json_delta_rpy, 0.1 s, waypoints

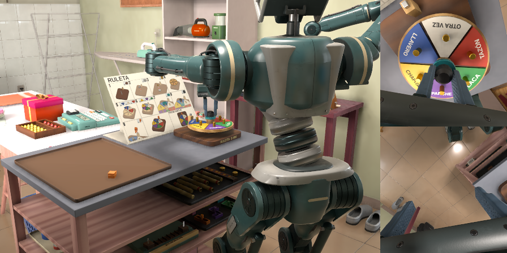R 330 -254 249, 0 0 -100, 0 100 0, 110. L 494 107 111, 0 0 -100, -21 -98 0, 30. Base. Camera -1065 612 530, 93 -25 -28, -26 -97 -1

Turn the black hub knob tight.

{"right": {"position": {"x": 0.0, "y": 0.2, "z": 0.1}}, "left": {"position": {"x": -0.1, "y": 0.7, "z": 0.0}, "rotation": {"roll": 0.0, "pitch": 0.0, "yaw": -34.3}, "grip": 0.20}, "base": {"forward": -0.3, "left": 0.6, "turn_left": 0.1}}
